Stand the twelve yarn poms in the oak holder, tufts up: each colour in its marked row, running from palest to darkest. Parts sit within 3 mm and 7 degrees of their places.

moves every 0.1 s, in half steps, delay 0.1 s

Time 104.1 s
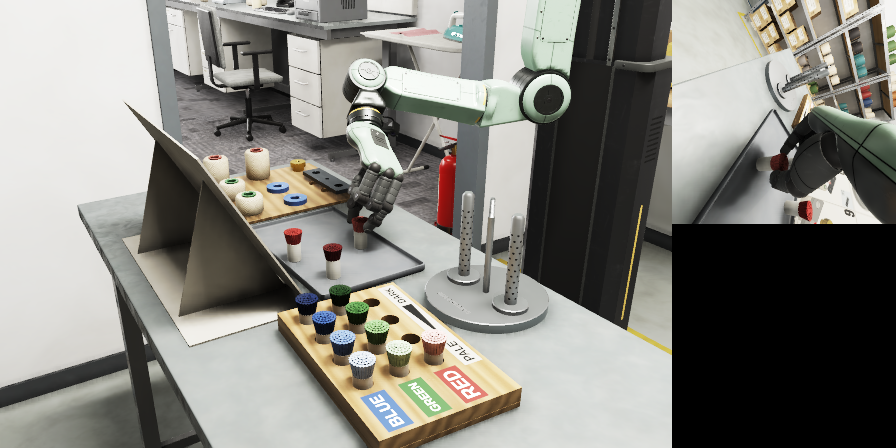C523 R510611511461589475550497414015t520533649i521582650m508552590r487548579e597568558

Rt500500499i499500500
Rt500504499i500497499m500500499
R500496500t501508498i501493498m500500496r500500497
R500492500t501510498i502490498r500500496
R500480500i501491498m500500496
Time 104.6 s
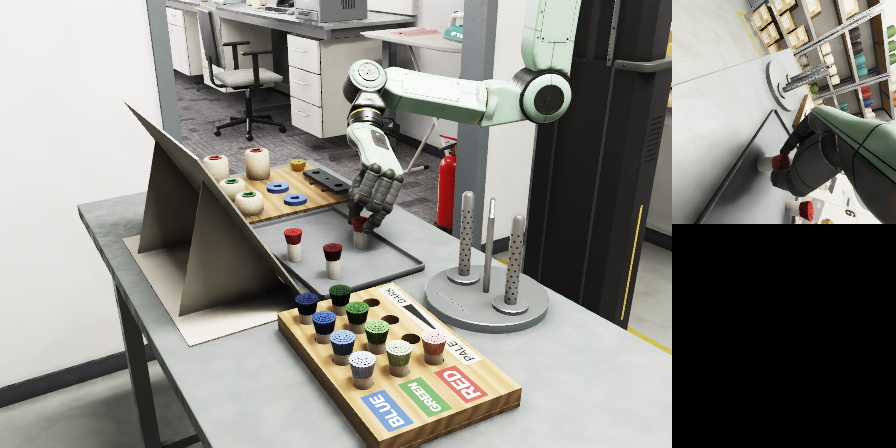C523 R510611511461589475550497414012t519536648i520580650m508553588r487548579e598568558

R501468493i501491498m500500496r500500497
R504462470t501510498i501491498m500500496r500500497
R508464446t501510497m500500496r500500497
R513468423500496500500t501511497i501490498m500500496r500501497
R515472409500492500500m500500496r500501497
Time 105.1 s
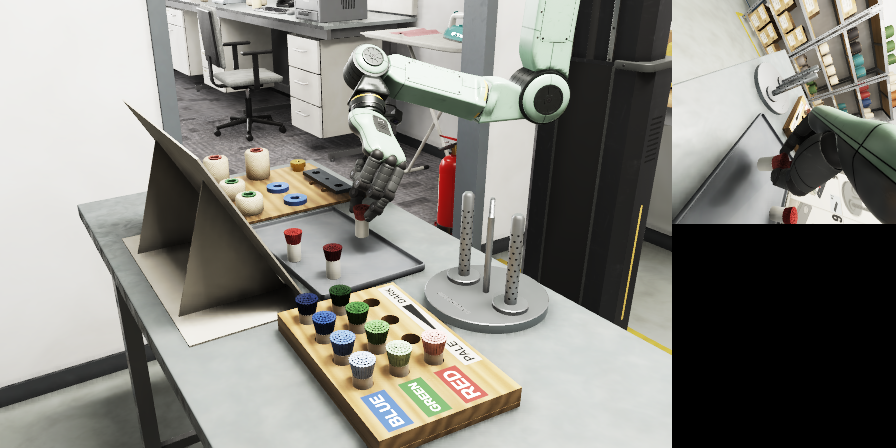C523 R511603505461589475550498414011t520536649i521579650m508553581r487548573e596568558

R515476401499490499500m500500497r500501497
R515482398497490500500m500501497r500501497
R517486396497488500500
R517488396497488500500r500502499
R515492398497488500500
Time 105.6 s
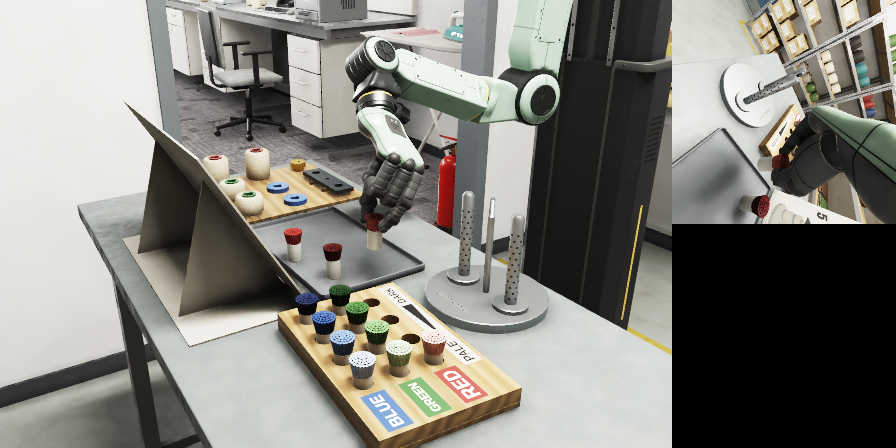C523 R515597478464589473557498418011t519537648i520579650m508554576r487550568e589567553

R515494398499486499500
R517496396499486499500
R517500396497488500500
R515504398497490500500
R515508401497492500500
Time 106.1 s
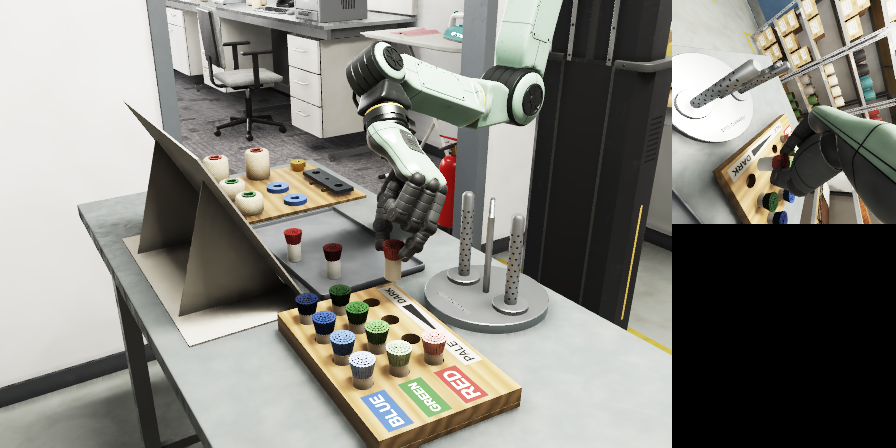C523 R520596449467589469566498425011t519537648i520579650m508554576r487552568e579564541

R515516409
R513522426
R508526455
R502528480
R500518494
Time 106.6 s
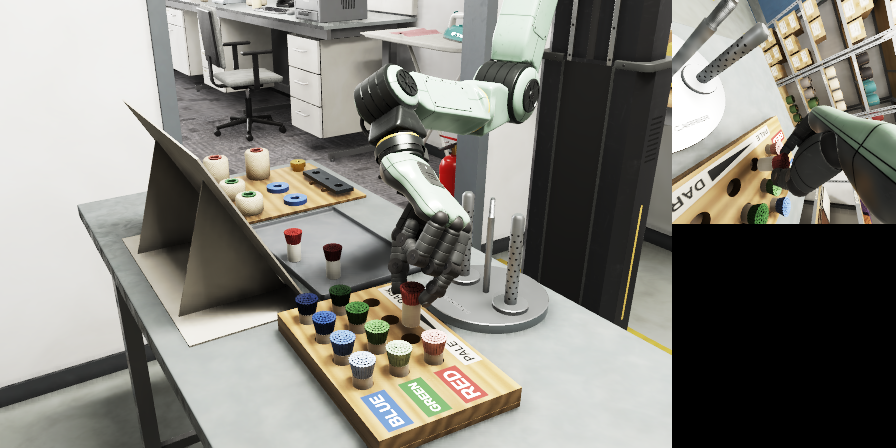C523 R524601427468589467569498428011t519537648i520579650m508554576r487552568e574560529

hold
R500500503500498500500
hold
hold
hold
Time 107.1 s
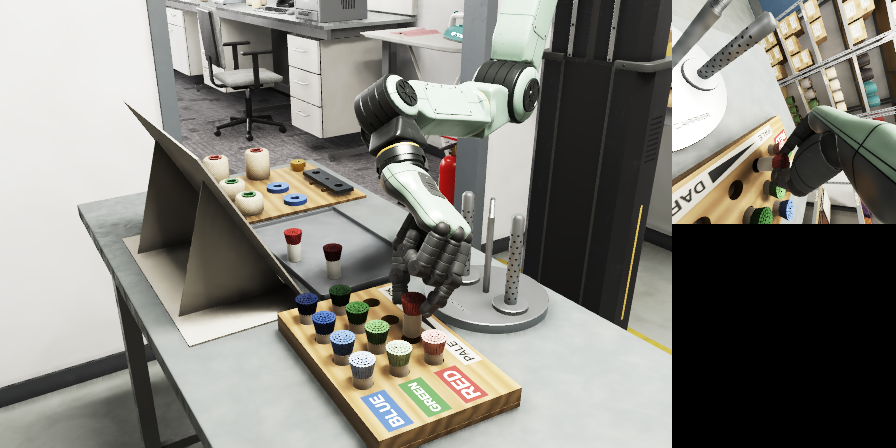C523 R524603426469589466570498428011t519537648i520579650m508554576r487552568e573560529

R499502501
R497506503499500499500
R499510504
R500510503499500499500
R499510501
R500510500
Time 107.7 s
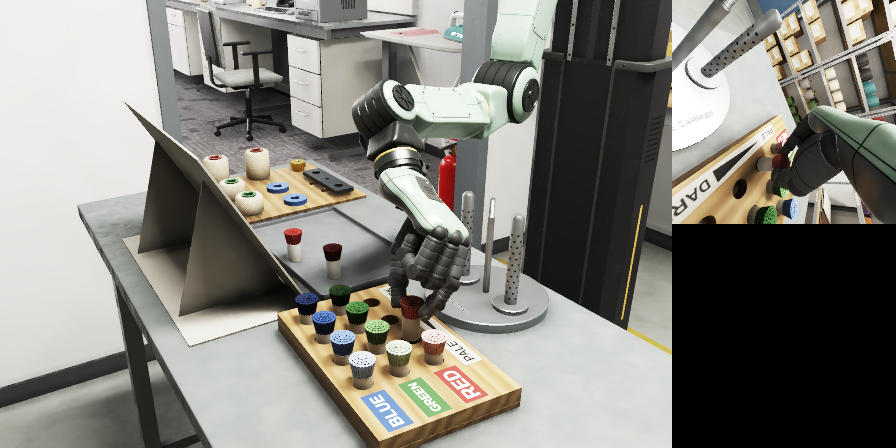C523 R523604427469589466570496428011t519537648i520579650m508554576r487552568e573560529

R500510500
R500514500
R500512500
R500510500
R500510500
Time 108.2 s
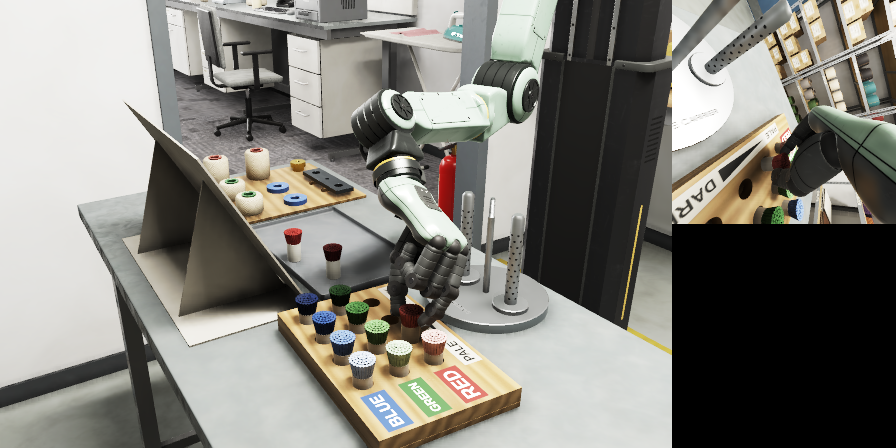C523 R523608427469589466570496428011t519537648i520579650m508554576r487552568e574560530

R500510500
R500510500
hold
hold
Rt501509498i502489497r500500499
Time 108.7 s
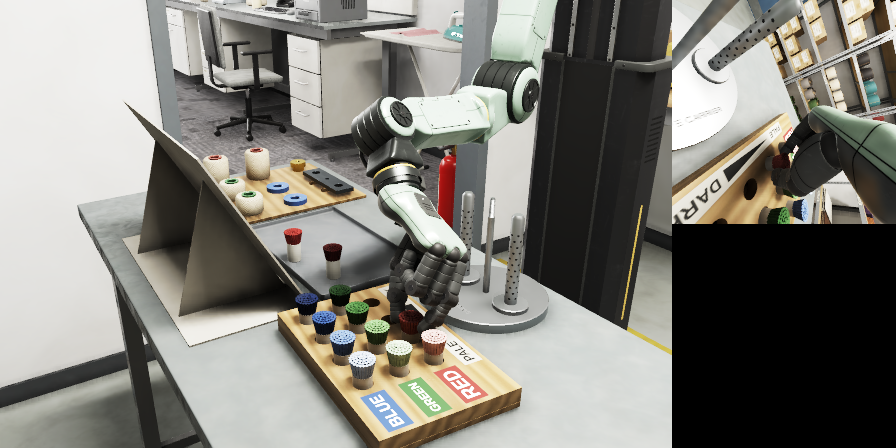C523 R523610427469589465569496428011t519537648i520579650m508554576r487552568e574560530

hold
Rt501506498i501493498
R500500500t500502500i500499500r500500501
Rt500501500i499501501
Rt501500500i500501500
